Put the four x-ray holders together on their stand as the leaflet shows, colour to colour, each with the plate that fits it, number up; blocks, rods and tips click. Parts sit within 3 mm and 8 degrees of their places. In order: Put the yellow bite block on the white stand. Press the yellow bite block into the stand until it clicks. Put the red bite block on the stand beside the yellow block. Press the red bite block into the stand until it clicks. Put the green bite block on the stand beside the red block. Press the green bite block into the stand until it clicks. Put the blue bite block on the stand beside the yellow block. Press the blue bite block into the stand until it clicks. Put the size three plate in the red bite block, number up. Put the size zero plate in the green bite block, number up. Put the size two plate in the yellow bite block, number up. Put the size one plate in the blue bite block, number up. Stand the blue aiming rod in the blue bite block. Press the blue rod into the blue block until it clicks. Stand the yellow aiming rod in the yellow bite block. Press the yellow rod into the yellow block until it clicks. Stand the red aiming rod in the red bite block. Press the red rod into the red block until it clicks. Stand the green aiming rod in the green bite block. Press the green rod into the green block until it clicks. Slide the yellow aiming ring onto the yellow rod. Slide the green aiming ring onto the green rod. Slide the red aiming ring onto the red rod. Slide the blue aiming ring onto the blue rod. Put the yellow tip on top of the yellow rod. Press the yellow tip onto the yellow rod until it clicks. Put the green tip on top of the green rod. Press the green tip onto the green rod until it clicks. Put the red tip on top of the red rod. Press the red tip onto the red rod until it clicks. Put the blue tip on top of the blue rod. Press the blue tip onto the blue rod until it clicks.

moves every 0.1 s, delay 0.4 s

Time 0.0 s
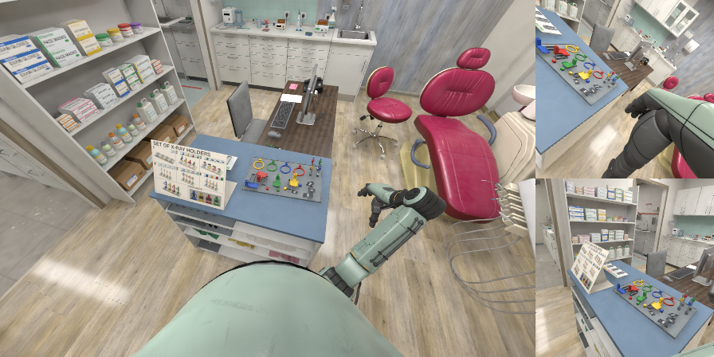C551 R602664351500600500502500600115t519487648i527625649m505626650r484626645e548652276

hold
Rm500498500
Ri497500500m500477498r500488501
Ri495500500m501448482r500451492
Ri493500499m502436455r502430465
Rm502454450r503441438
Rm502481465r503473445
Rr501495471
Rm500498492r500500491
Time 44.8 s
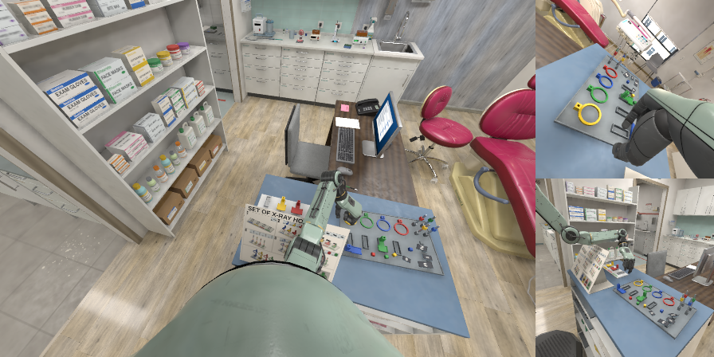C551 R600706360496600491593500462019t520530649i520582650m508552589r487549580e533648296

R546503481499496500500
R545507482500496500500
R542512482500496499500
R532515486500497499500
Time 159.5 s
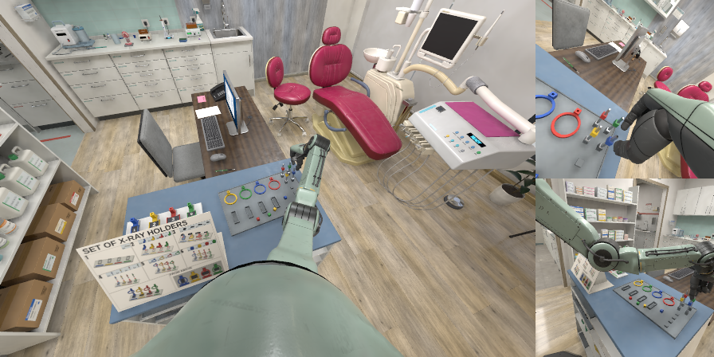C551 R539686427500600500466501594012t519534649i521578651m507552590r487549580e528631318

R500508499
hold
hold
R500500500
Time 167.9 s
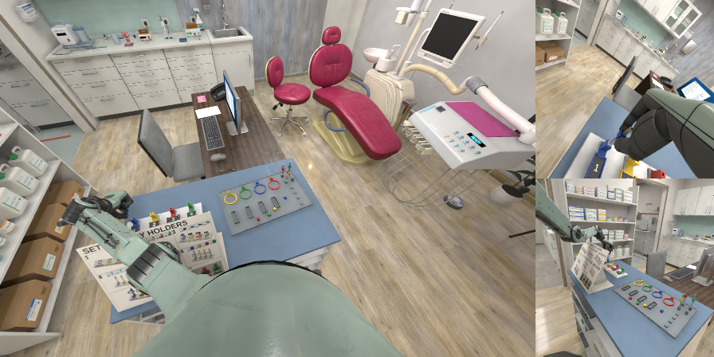C551 R345686354498600504473496596004t519539649i521571651m508553578r487551569e434628283

R501473499t500498500m500500509r500499507
R502476494t500501500m500501507r500500505
R503483489r500500503
R503494487m500500503r500499502
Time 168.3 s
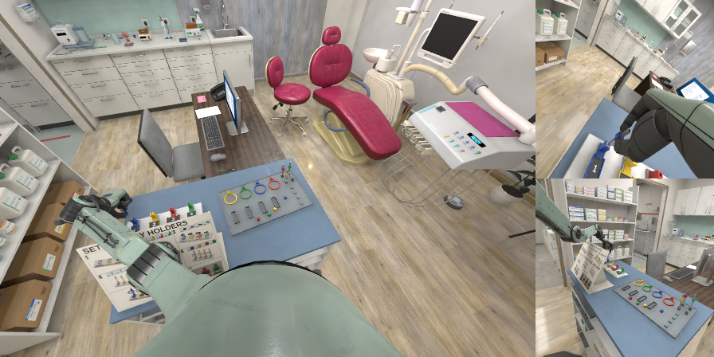C551 R345682354498600504473495596012t519533649i521577650m508552580r487549572e434628283

R503502489t500501500
R503508493r500500501
R501510498
R501510500
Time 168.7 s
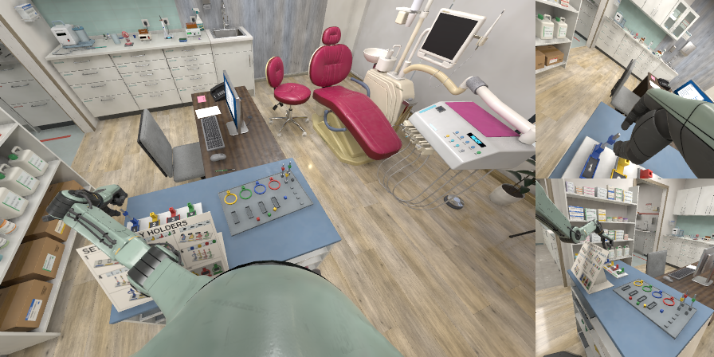C551 R346673351497600504472495596013t519533649i520579650m508552588r487549579e435630281

R502511499
R501512499
R501514499499500499500
hold
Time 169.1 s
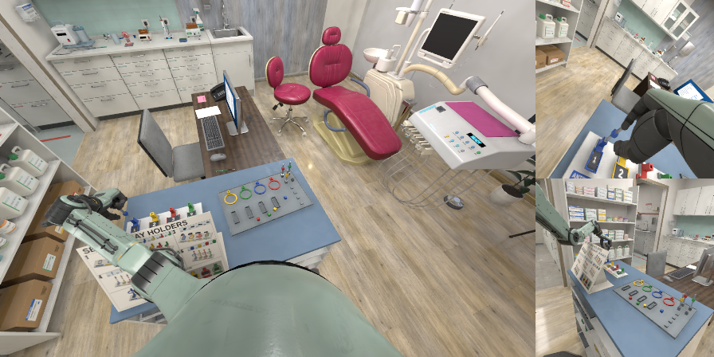C551 R346675349497600505473495596012t519534649i520578650m508552589r487548580e436632280

R501513499i500501501
hold
hold
R501504499
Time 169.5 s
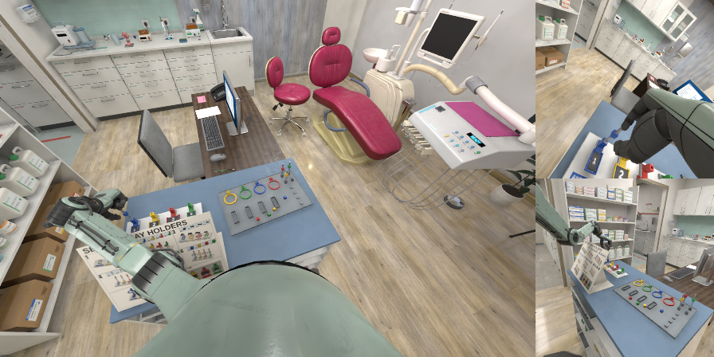C551 R346676349497600506473493596012t519534649i521578649m508552590r487548580e436633280

R502495499i500502501
R508489503498502499500
R518484507499504500500
R534487512499508500500i500499500
R548492518499511499500
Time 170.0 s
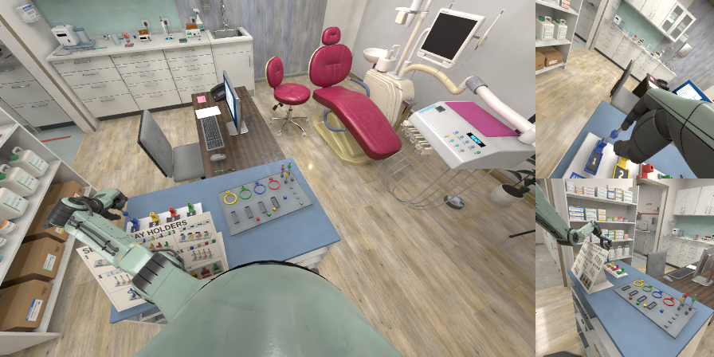C551 R346675349497600505473494596012t519534649i521579650m508552590r487548580e436633279

R555496522499513499500
R556497522500513499500
R557498522500514499500
R559498522499514499500
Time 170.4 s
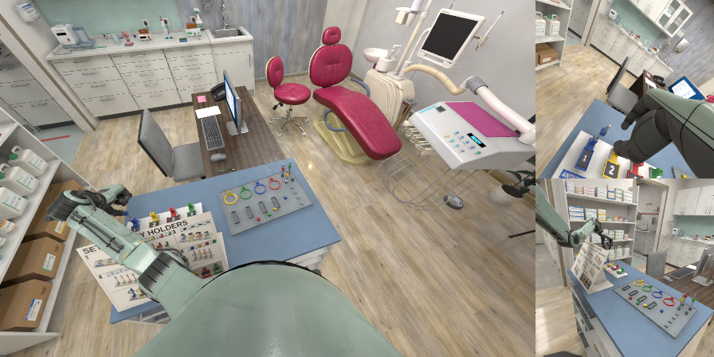C551 R357670353498600504481495598013t519534649i521579651m508552590r487548580e442637281

R559499523499514499500
R559500523499514499500
R559500523500514499500
R559501523500514499500
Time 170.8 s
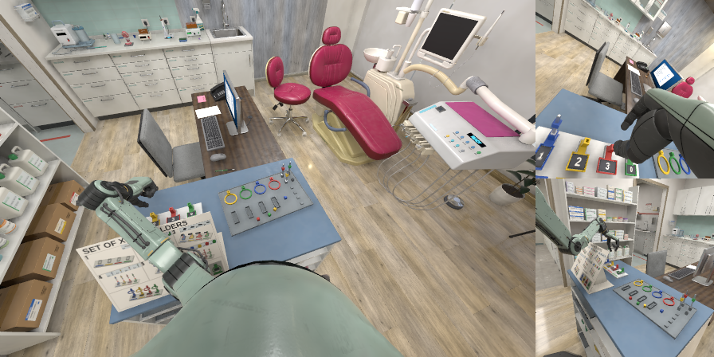C551 R382668363499600504502496600012t519534649i521579651m508552590r487548580e453644283

R559501523499514499500
R559501522499514499500
R558501522500514499500
R558502523500514499500
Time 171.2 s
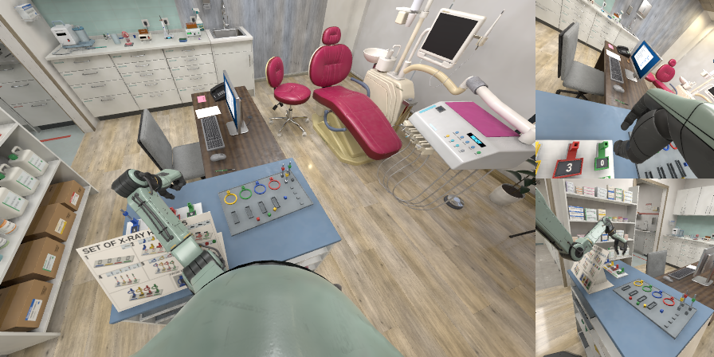C551 R408668373499600503522497597012t519534649i521579651m508552590r487548580e463648286

R558501523500514499500
R559502522499514499500
R559502522499514499500
R558502522500514499500
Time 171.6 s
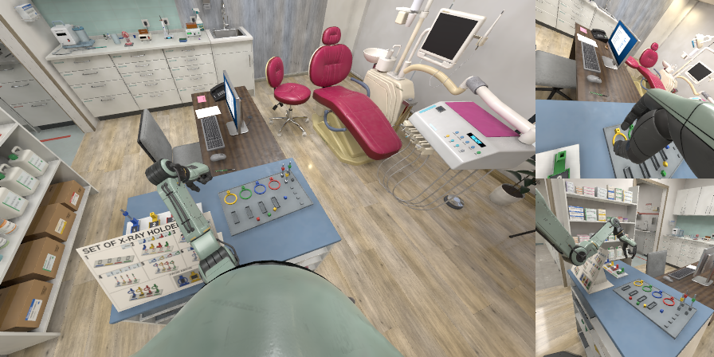C551 R433669383500600502542498591012t519534649i521579651m508552590r487548580e472650291

R558503522500513500500
R558504522500513500500
R558504522500514499500
R558504522500514499500
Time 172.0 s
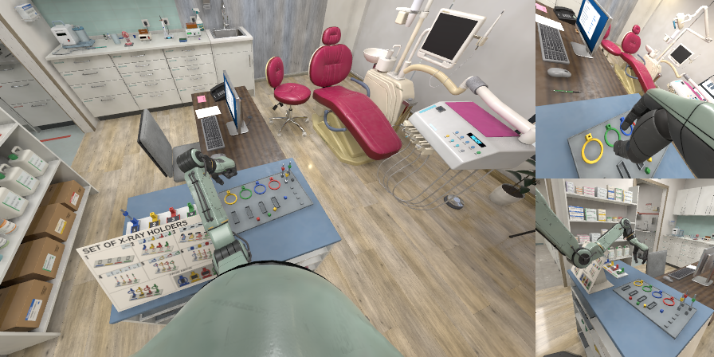C551 R459670393501600501560499580012t519534649i521579651m508552590r487548580e480649297

R557505522500514500500
R557505522501514500500
R558506522501513499500
R557508522500513499500
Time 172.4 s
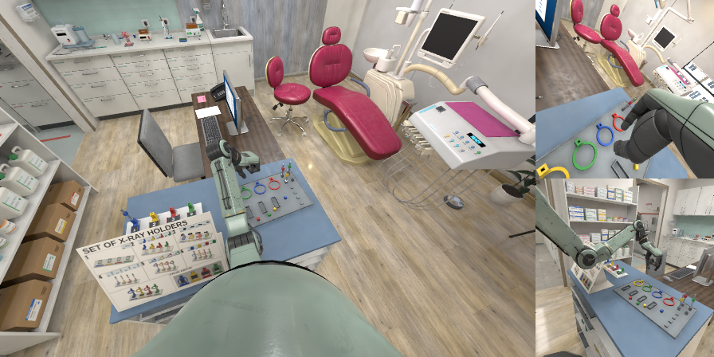C551 R485672403501600500576500566012t519534649i521579651m508552590r487548580e488646305

R554510521500513500500
R548512519501511500500
R533514513501508500500
R517514507501504499500
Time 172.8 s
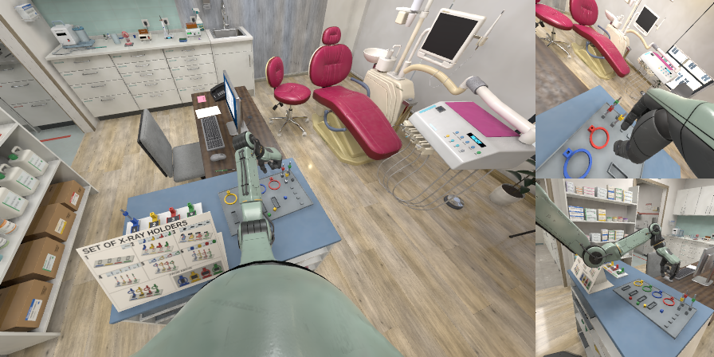C551 R510674413500600499587500549012t519534649i521579651m508552590r487548580e497639314

R505509502
R500503500
hold
R500500500500500500500
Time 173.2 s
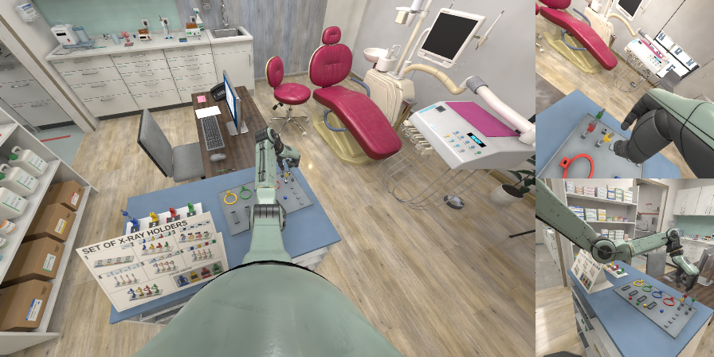C551 R528680420499600499594501535012t519534649i521579651m508552590r487548580e503633321

R500502501
R499509502
R498517503501500500500
R498524503
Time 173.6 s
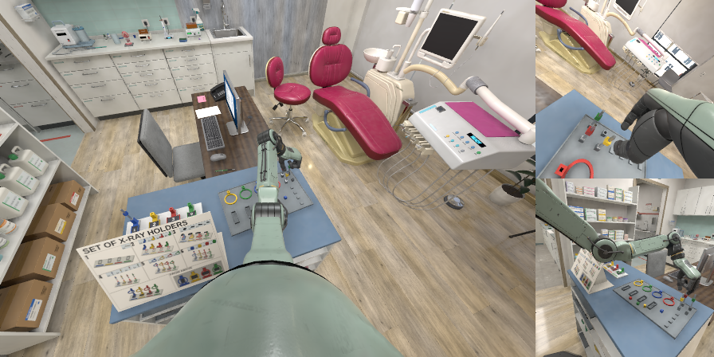C551 R529682421500600499594500535012t519534649i521579651m508552590r487548580e503633321

R499526502
R499523501
R500516500501501500500
R500508500
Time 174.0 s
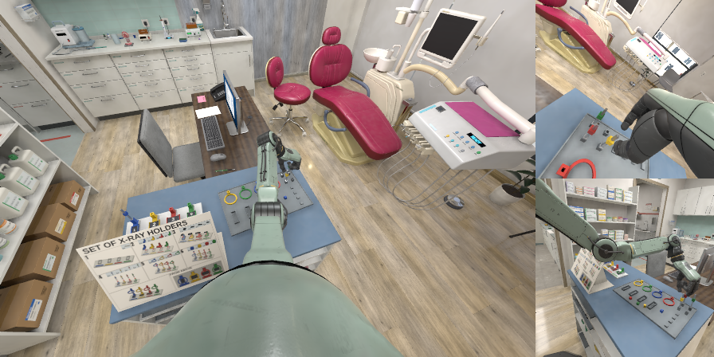C551 R529687422500600500594500535012t519534649i521579651m508552590r487548580e503632321

hold
hold
hold
hold
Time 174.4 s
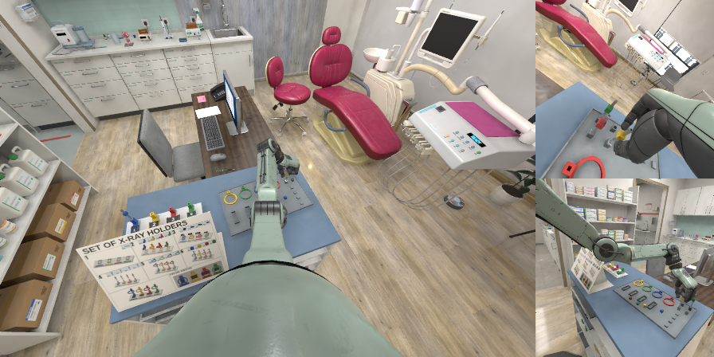C551 R528696422500600500594500534012t519534649i521579651m508552590r487548580e503632321

hold
R500500499
hold
R500500499
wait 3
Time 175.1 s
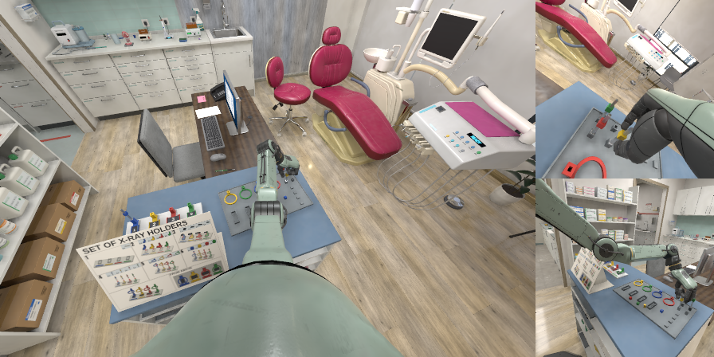C551 R528696422500600501594500534012t519534649i521579651m508552590r487548580e503632321

Rt500504500i500495500
Rt500506500i500493500
Ri501493500
Rt500505500i501493500
Rt500505500i501493500
Rt500501499i500497499
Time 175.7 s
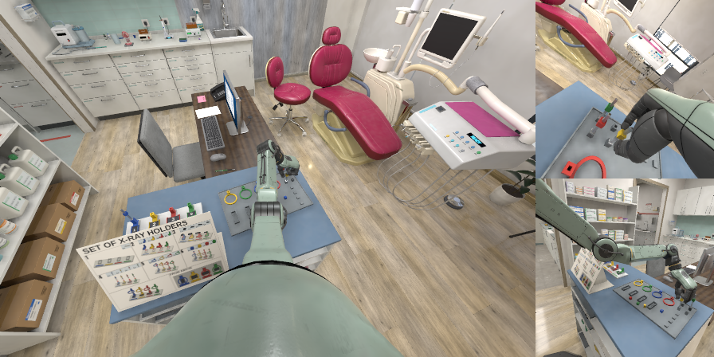C551 R528696422500600501594500534007t519537649i521575651m508552590r487548580e503632321

Rt501505498i501494497m500501499r500500499
Rt501507498i501493497m500499496r500500496
R500495500m500499496
R500487500m500500496r500500496
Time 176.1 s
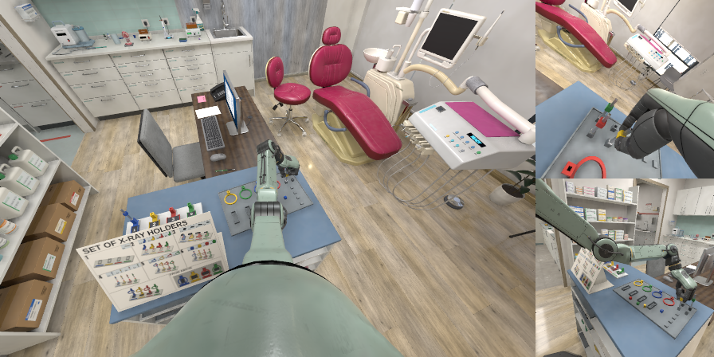C551 R528696422500600501594500534002t519540649i521570651m508552590r487548580e503632321

R495481498500498500500m500500496r500500497
R487478495500496500500i501493498m500500496r500500497
R475479491500494500500m500500496r500500497
R460482486500490500500m500500496r500501497
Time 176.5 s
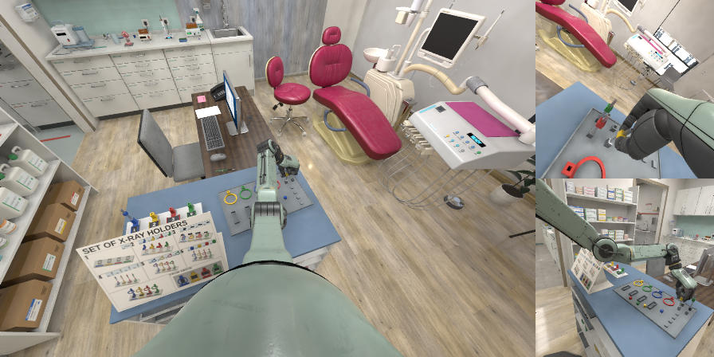C551 R528693422500600501594500534001t520541649i521569650m508552585r487549576e503633321

R449487483499487500500
R444490481499485500500m500501498r500501498
R443492480500485500500
R444493480500485500500r500501499
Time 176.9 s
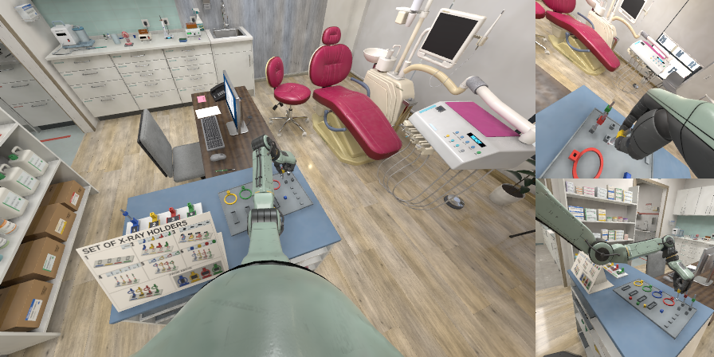C551 R518684418500600501590500543001t520541649i521569650m508552580r487549572e499639315

R444494480499485500500
R442495480499485500500
R442495481500485500500
R442496481500484500500
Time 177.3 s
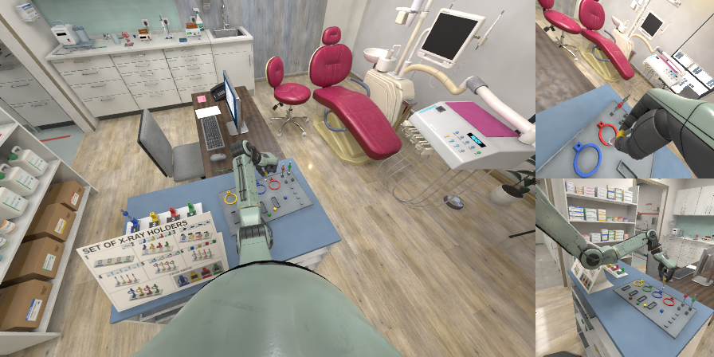C551 R494680409501600502578499562002t520541649i521569650m508553578r487550570e491646305

R443496480499484501500
R444497480499485501500
R443497480500485501500
R443497480500485501500
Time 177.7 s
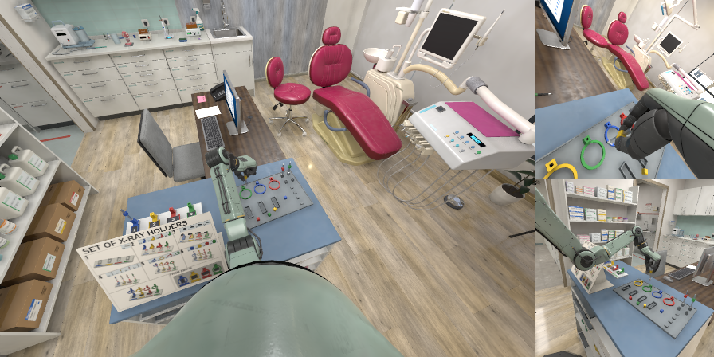C551 R468678400501600502562498579002t520541649i521569650m508553578r487551569e483650297

R444497481500485500500
R444498481500485500500
R444499480500485501500
R444499480500485501500
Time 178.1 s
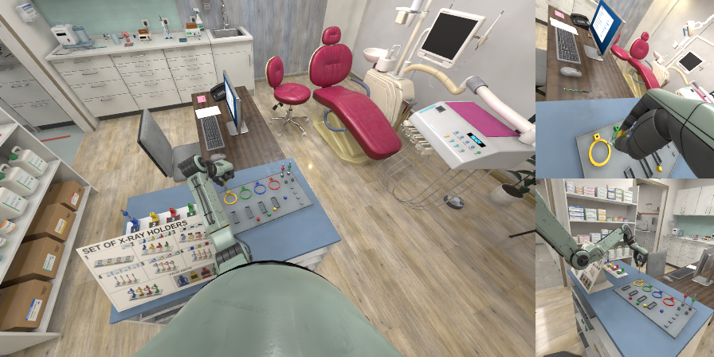C551 R444677390501600502542498591002t520541649i521569650m508553578r487551569e476651291

R444498481500485501500
R444499480500485501500
R444500480500485501500
R444501480500485501500
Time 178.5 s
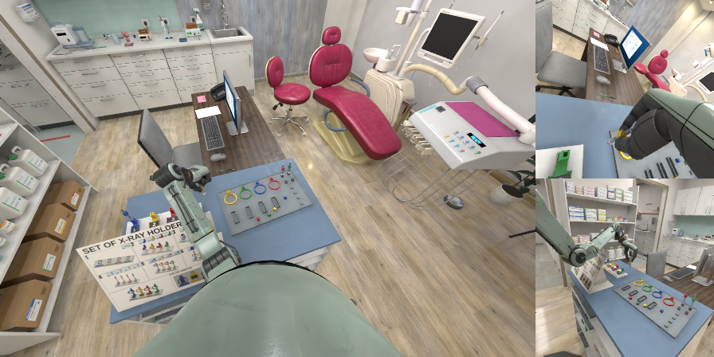C551 R419676382501600502521498598002t520541649i521569650m508553578r487551569e468650288

R444501481500485501500
R444502481500485501500
R447503481500486501500
R452505483501487501500
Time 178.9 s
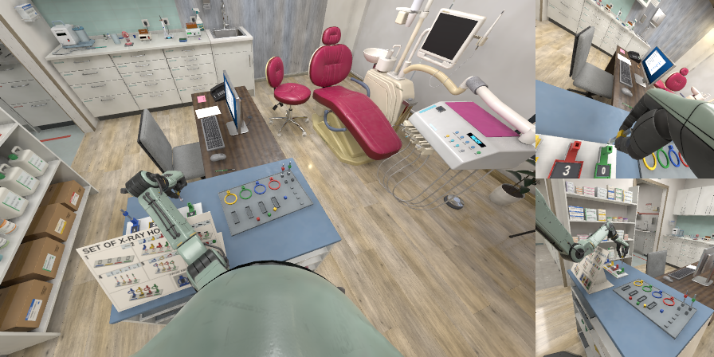C551 R394676372500600502498498600002t520541649i521569650m508553578r487551569e459647286

R464507487501490501500
R480508493500494501500
R492507498
R498503500
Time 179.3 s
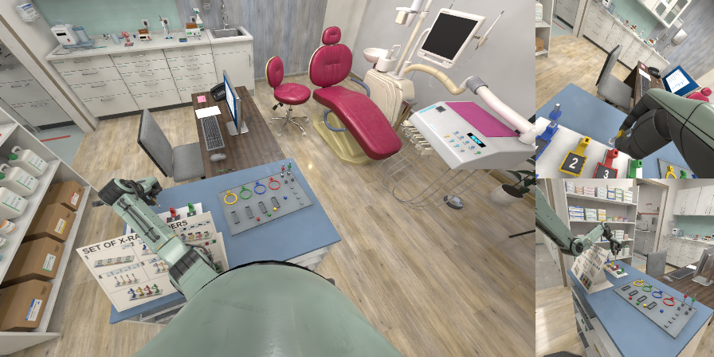C551 R371678364500600503476497597002t520541649i521569650m508553578r487551569e450641284

R500501500500500501500
hold
hold
hold
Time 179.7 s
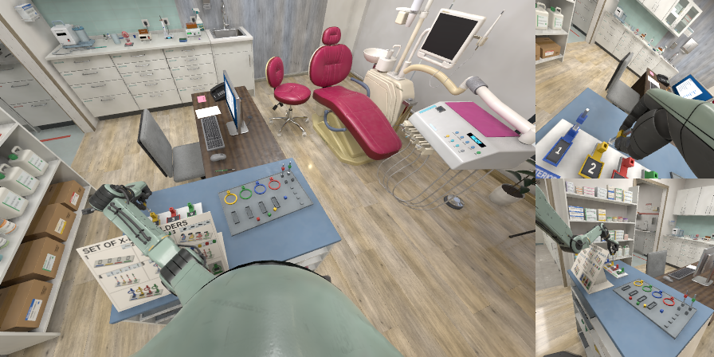C551 R365680362499600503471497596002t520541649i521569650m508553578r487551569e448640284

hold
R501499501
hold
hold
hold
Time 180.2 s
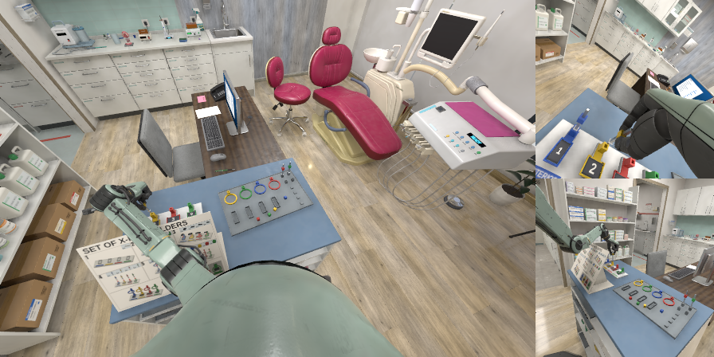C551 R365681362499600503471497596002t520541649i521569650m508553578r487551569e448640284

R499501500497501499500
R499502500494502498500
R500503500
R500503500
R500504499
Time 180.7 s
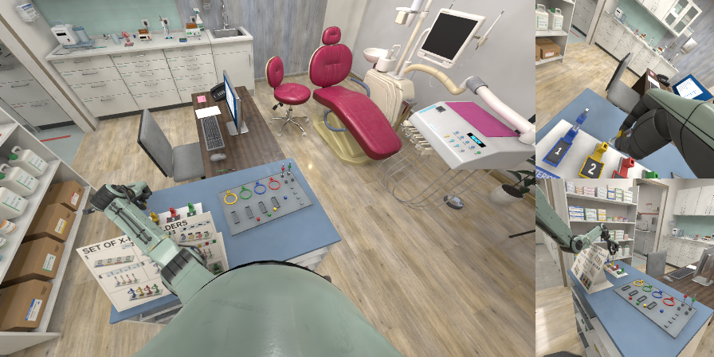C551 R365681362499600502471498596002t520541649i521569650m508553578r487551569e447639285

R500504499
R500505500
R500506500
R500507500
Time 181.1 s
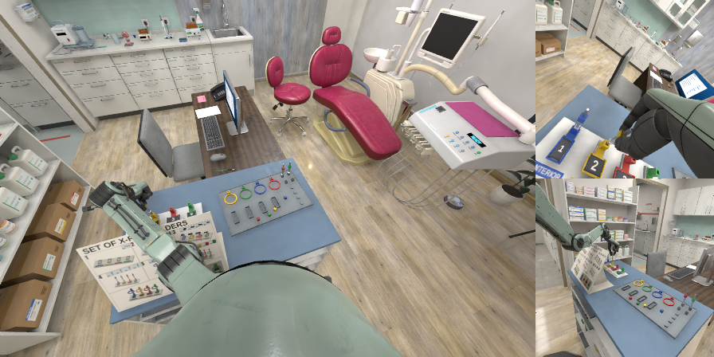C551 R365682362500600497473503596002t520541649i521569650m508553578r487551569e446638286

R501506500
R500502500500500500500
R500500500
hold
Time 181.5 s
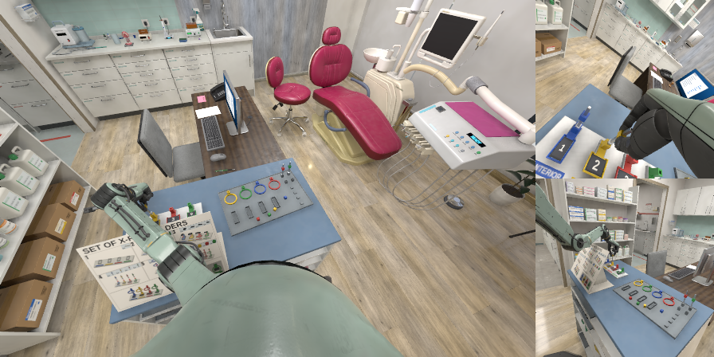C551 R365685362501600497473503596002t520541649i521569650m508553578r487551569e447638286

hold
Rt500504499i500497499
R500501500t501500500i500499500
Rt500499500i500501500
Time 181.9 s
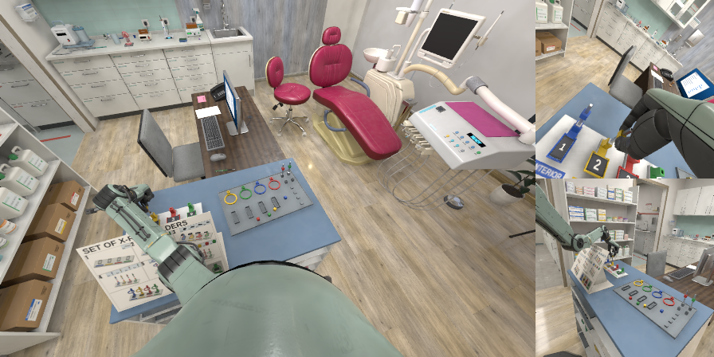C551 R365686362501600497473503596002t520541649i521569650m508553578r487551569e446638286

R501501500t500499500
R501500500t500499500i500501500
R500498500t500499500i500501500
R500492500t500495500i499506500m500500501
R500485500t500494500i499508500m500501504r500499505
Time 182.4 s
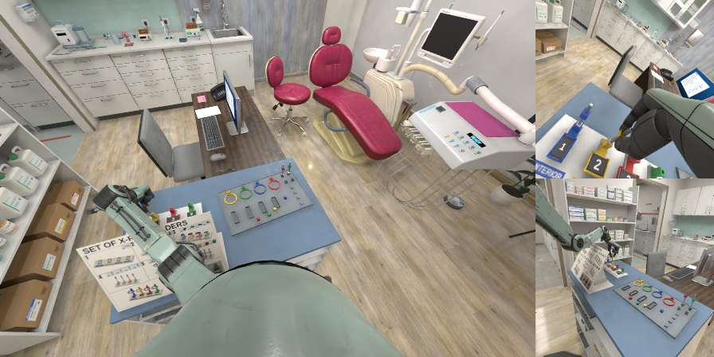C551 R365686362501600497473503596004t520539649i521571651m508553578r487551569e447638286

R500477500t500496500i499506500m500500505r500499507
R501472499m500500505r500498508
R502475494m499501504
R503483489m499500503r500499503
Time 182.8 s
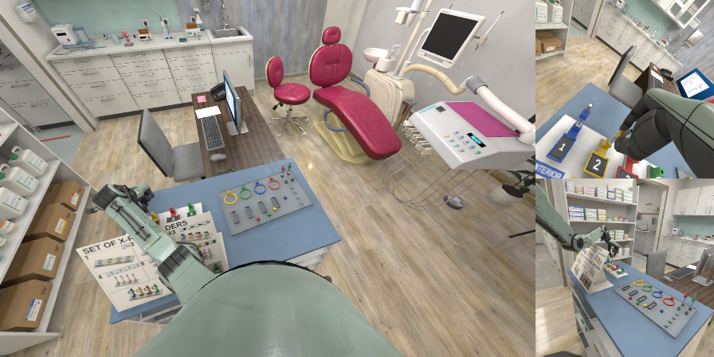C551 R365684362501600497473503596008t520536649i521574651m508553579r487551570e446638286

R503494487m500500503
R503502489
R503508493m500500502
R502510498m500500502
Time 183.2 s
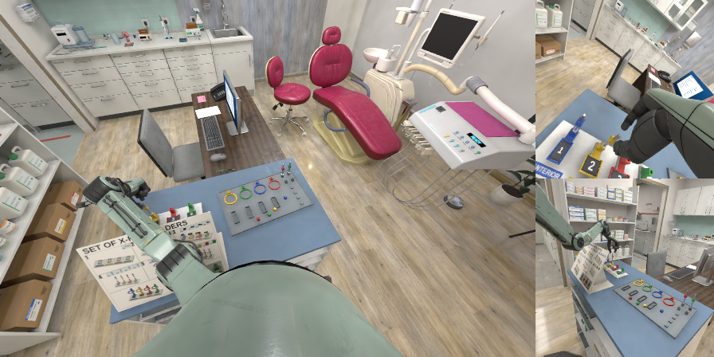C551 R365673360500600498473502596014t520533649i520579651m508554585r487548578e446638285

R501510500
R502513499i500501500m500499501
R502515499
R501515499i500503500
